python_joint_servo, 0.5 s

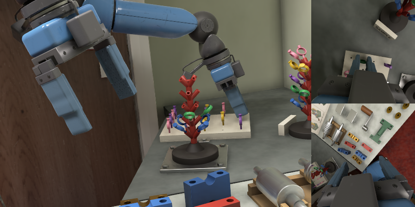R joints -2 -8 130 0 -102 31, 433 -205 213, 34 1 -94, -46 -87 -18, 94. L joints 13 32 44 8 -58 -23, 664 328 42, 34 -4 -94, -12 -99 0, 22. Torso joints 788. Base. Camera 548 -781 350, -8 97 -24, 99 5 -11
right.servo_j([-0.027, -0.138, 2.262, 0.005, -1.774, 0.549])
right.gripper.move(0.094)
left.servo_j([0.235, 0.558, 0.772, 0.143, -1.007, -0.407])
left.gripper.move(0.022)
torso.move(0.788)
base.move(0.000, 0.000, 0.000)

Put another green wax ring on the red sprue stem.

right.servo_j([-0.026, -0.138, 2.261, 0.005, -1.773, 0.548])
left.servo_j([0.208, 0.498, 1.047, 0.105, -1.291, -0.156])
left.gripper.move(0.021)
